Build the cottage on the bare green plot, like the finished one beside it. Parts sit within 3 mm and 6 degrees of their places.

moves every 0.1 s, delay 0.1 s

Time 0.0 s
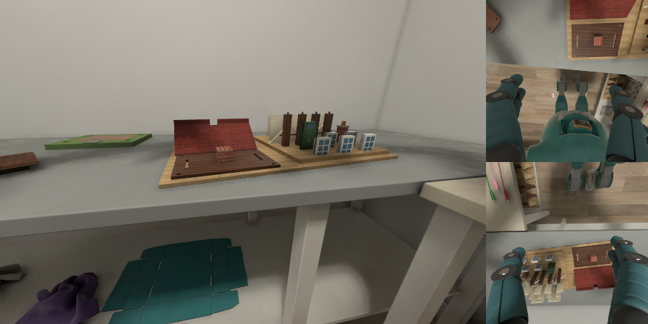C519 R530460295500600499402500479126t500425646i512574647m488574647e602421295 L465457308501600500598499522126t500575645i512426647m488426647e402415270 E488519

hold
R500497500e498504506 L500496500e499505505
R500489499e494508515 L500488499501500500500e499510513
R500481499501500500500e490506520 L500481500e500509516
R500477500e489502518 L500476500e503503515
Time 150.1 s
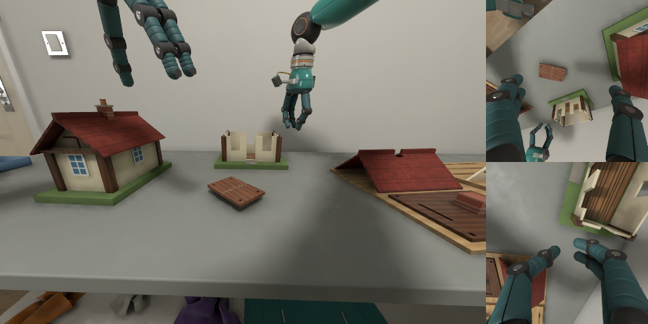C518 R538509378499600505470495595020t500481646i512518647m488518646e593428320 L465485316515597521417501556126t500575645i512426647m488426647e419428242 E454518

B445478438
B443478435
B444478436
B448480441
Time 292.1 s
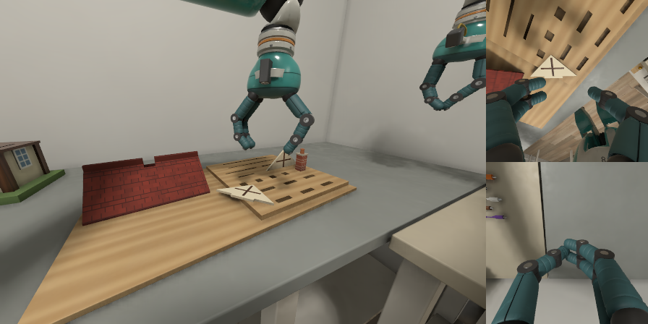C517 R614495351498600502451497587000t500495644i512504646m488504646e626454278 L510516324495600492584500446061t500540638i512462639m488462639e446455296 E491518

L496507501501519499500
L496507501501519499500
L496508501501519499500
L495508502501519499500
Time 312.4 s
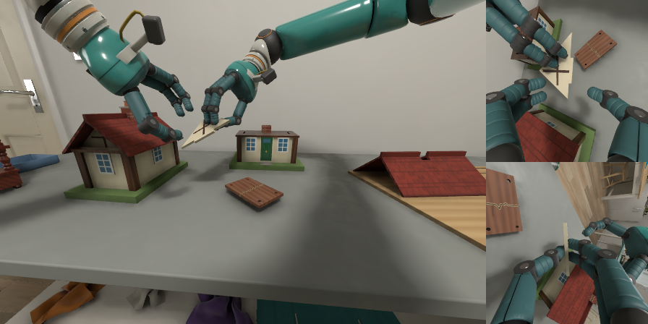C517 R485503335450569448452428450000t500491645i512507646m488507646e582450337 L471504329548571551509554416059t500539637i512462638m488462638e400472237 E454518

R504499513508506499500
R505499517510509499500
R506499519511510499500
R507499519511510498500
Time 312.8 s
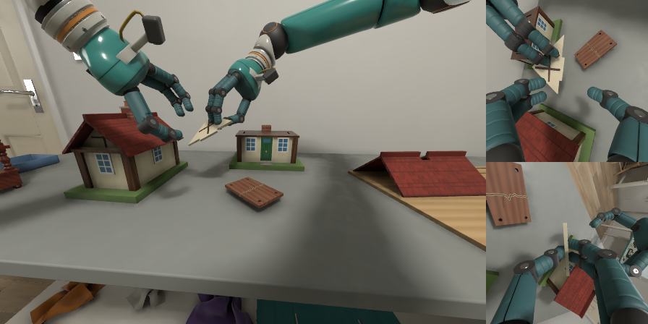C517 R486503342446576463445435447000t500491645i512507646m488507646e585444333 L471504329548571551509554416059t500539637i512462638m488462638e400472237 E454518

R506499520511511498500
R505500520511512498500
R505500520511512497500
R506499520511512496500
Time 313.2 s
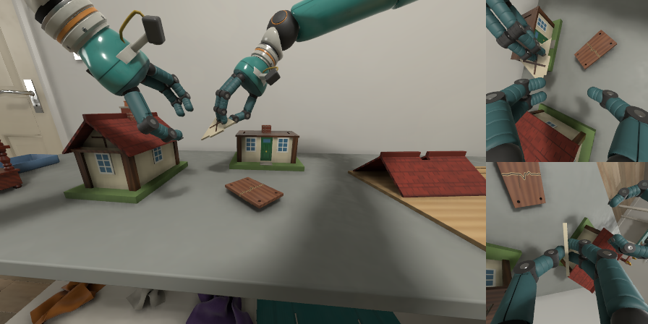C517 R489504351444582486434446447000t500491645i512507646m488507646e588439329 L471504329548571551509554416059t500539637i512462638m488462638e400472237 E454518

R506499519511512496500
R505500519511512496500
R505500519511512496500
R505500520510512496500
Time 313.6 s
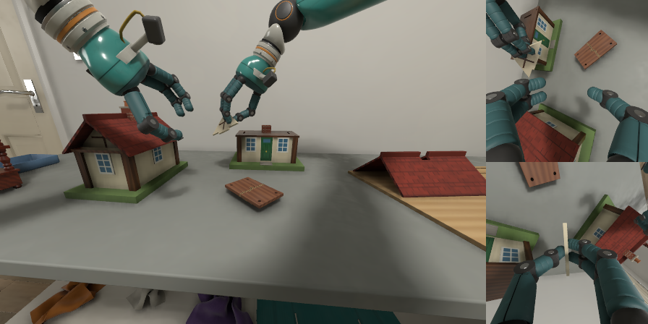C517 R491504361449585510422459453000t500491645i512507646m488507646e588436327 L471504329548571551509554416059t500539637i512462638m488462638e400472237 E454518

R505500520510513495500
R505500520510514495500
R504500519509514495500
R504500519509514494500i500481490m500482490
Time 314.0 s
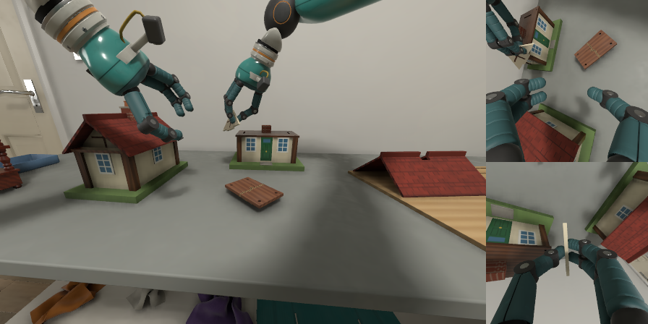C517 R494504370459586532411471464000t500491645i512507646m488507646e587439330 L471504329548571551509554416059t500539637i512462638m488462638e400472237 E454518

R505501520509514494500
R505501521509514494500
R504501521509514494500
R504502520509515493500
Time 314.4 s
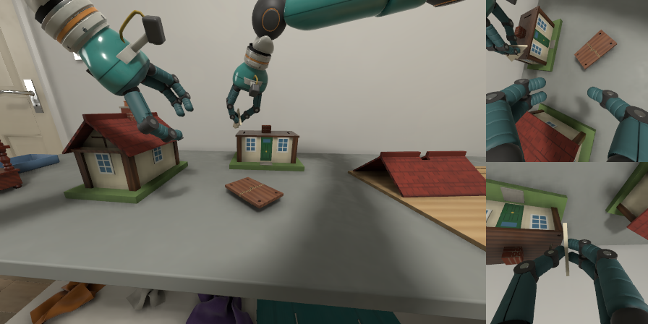C517 R496504379476583550403484480000t500491645i512507646m488507646e582450337 L471504329548571551509554416059t500539637i512462638m488462638e400472237 E454518

R504503520508515493500
R504505518507514494500
R503508514506511495500
R502510508504507497500
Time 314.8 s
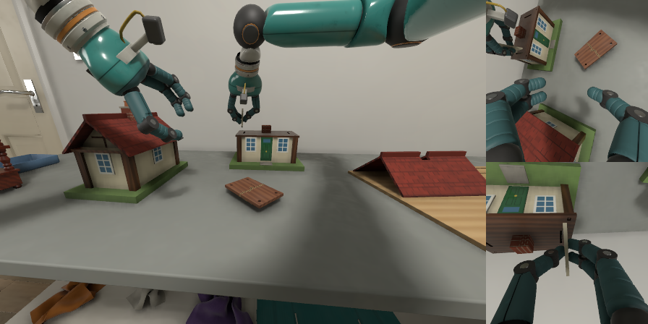C517 R498506388495578562400494500000t500491645i512507646m488507646e574461343 L471504329548571551509554416059t500539637i512462638m488462638e400472237 E454518

R501507504502503498500
hold
hold
hold
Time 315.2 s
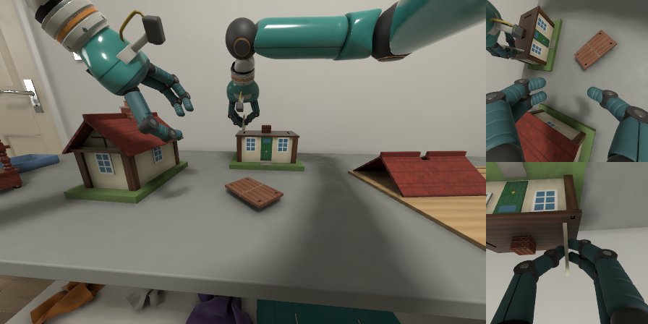C517 R498508390500577564400497504000t500491645i512507646m488507646e573463343 L471504329548571551509554416059t500539637i512462638m488462638e400472237 E454518

Rt500521489m500482491
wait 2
R500503500499500501500
R500506500
R500506500
R500506500
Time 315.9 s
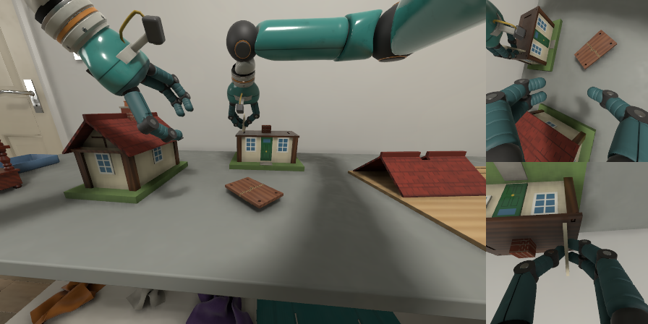C517 R498510390499577564400496504000t500491645i512507646m488507646e573464343 L471504329548571551509554416059t500539637i512462638m488462638e400472237 E454518

R500506500
R500505500
R500503500
hold
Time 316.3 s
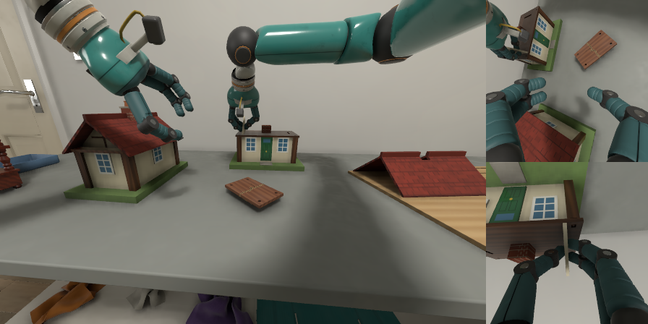C517 R498512390499577564400496504000t500491645i512507646m488507646e573465343 L471504329548571551509554416059t500539637i512462638m488462638e400472237 E454518

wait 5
Rt500511495i500490496m500491496
Rt500501500i500499500m500499500
Rt500499500i500501500m500501500
Rt500498500i500503500m500503500
R500501500t500497499i500504499m500504499
Rt500494500i500507500m500507500
hold
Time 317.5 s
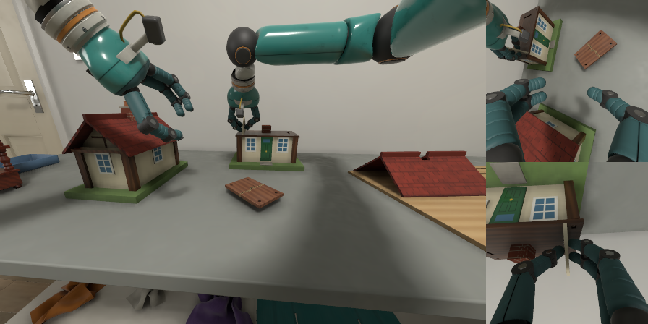C517 R498512390499577564400496504008t500486645i512511646m488511646e573465343 L471504329548571551509554416059t500539637i512462638m488462638e400472237 E454518

Rt500497500
hold
hold
hold
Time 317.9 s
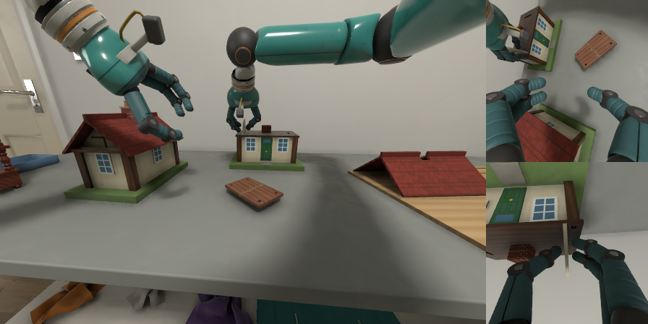C517 R498512390499577564400496504015t500483645i512516647m488516647e573465343 L471504329548571551509554416059t500539637i512462638m488462638e400472237 E454518

hold
hold
hold
hold
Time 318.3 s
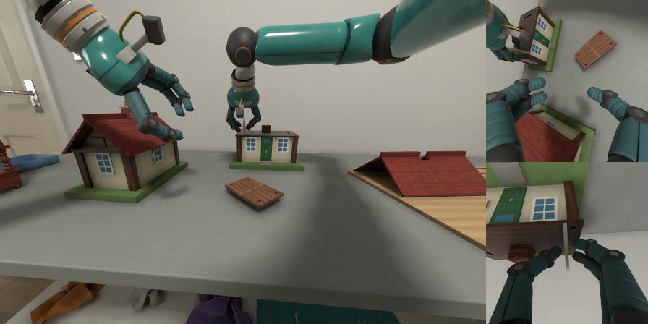C517 R498512390499577564400496504015t500483645i512516647m488516647e573465343 L471504329548571551509554416059t500539637i512462638m488462638e400472237 E454518

R500490500
R501478500
R502464500499501500500
R504457500498502501500e500482498 Le500500500
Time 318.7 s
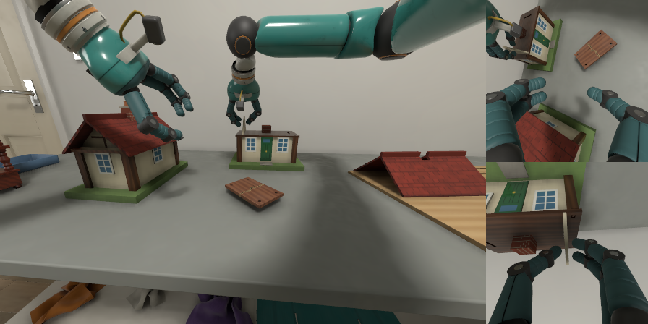C517 R499503390500578563400496505015t500483645i512516647m488516647e573461343 L471504329548571551509554416059t500539637i512462638m488462638e400472237 E454518

R515470499495507501500e504481496
R526490498491512501500
R532503498490514502500
R533508499490515503500
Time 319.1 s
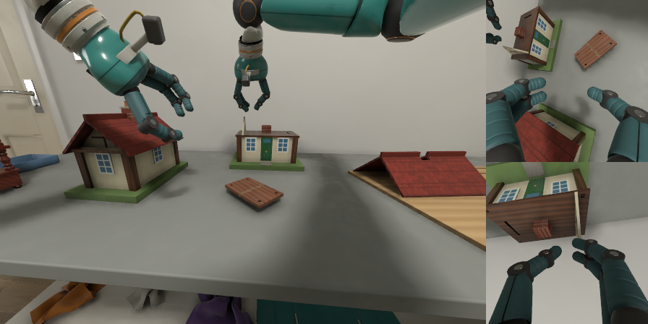C517 R509496389507584554402495520015t500483645i512516647m488516647e577454340 L471504329548571551509554416059t500539637i512462638m488462638e400472237 E454518

R533509499489515503500
R532509498489515504500
R532509498490515504500
R533509499491514505500
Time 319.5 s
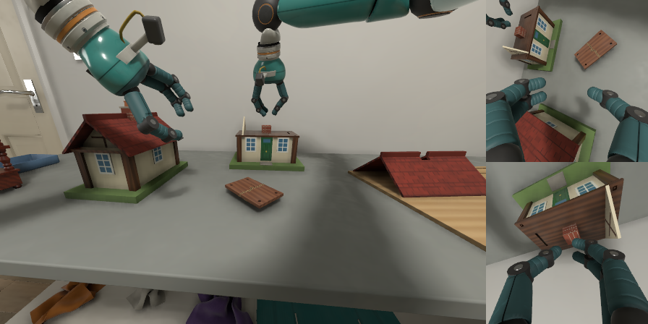C517 R523500388513592537410495543015t500483645i512516647m488516647e584446335 L471504329548571551509554416059t500539637i512462638m488462638e400472237 E454518

R532509499491514506500
R531508498491514505500
R524506498493511504500
R516504499496507503500
